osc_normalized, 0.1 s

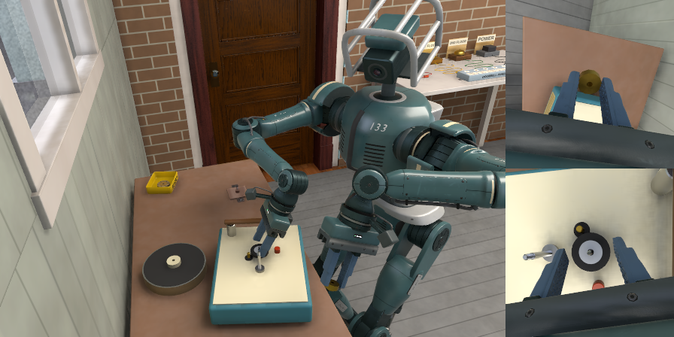R 485 16 108, 43 -16 -89, -37 -93 -1, 57. L 487 313 230, 44 9 -89, 86 -31 40, 27. Base. Camera 885 733 818, -42 -76 -50, -86 51 -6

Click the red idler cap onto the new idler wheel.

[-0.086, 0.031, 0.020, -0.020, -0.019, 0.000, 0.46, 0.000, 0.000, 0.000, 0.000, 0.000, 0.000, 1.00, 0.000, 0.000, 0.000]
